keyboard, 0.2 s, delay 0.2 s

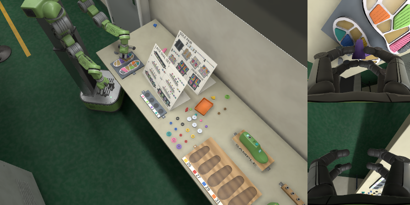R -475 1525 933, 15 98 -13, 63 0 77, 37, tips 18 -27 131, 18 26 131, -18 26 131, -18 -26 131. L -373 1531 1282, -20 98 3, -10 1 -99, 17, tips 18 17 132, 18 -16 131, -18 -6 130, -18 6 130. Base. Camera 1593, -7 88 48, 100 8 0

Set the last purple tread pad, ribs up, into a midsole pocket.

R> x1 L> d8 f1 s29 e17 x15
